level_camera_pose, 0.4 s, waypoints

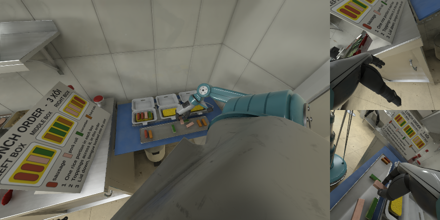R 100 543 392, 0 100 1, -98 1 -19, 5, tips 15 33 124, 16 62 125, 6 44 66. L -342 587 -87, 0 100 0, 74 0 -67, 96, tips 15 12 123, 21 -106 124, 4 -106 125. Base. Head -48 49. Camera 628, 0 76 65, 100 0 0
R525636348500600501402501481005t500500500i500500500m500500500 L415647228500600500574500433096t500500500i500500500m500500500 B500500500 E500500

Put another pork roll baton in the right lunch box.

R540634372500600500402500478000t500505499i501495499m500501497
